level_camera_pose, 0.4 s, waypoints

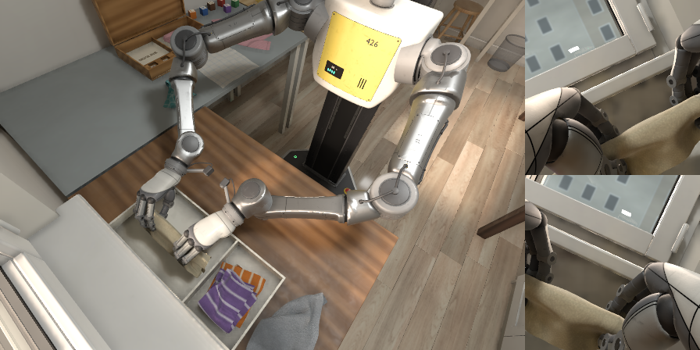R -252 683 290, -17 79 -59, -52 -58 -62, 9, tips 17 40 133, 25 65 135, 7 65 135, -11 61 132. L -162 685 217, -55 79 -28, 52 58 62, 9, tips 17 -39 133, 25 -65 135, 6 -63 134, -11 -63 131. Base. Camera 774, 5 83 56, 100 -6 0
R437671322483579441448442438009t500500500i500500500m500500500r500500500 L459671304445579472552558562009t500500500i500500500m500500500r500500500 B500500500

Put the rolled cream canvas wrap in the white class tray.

R428672320484581443447444436000t501513496i499490497m499496498r500498500 L451672302447581474553555564000t501488496i499508497m500502499r500501499
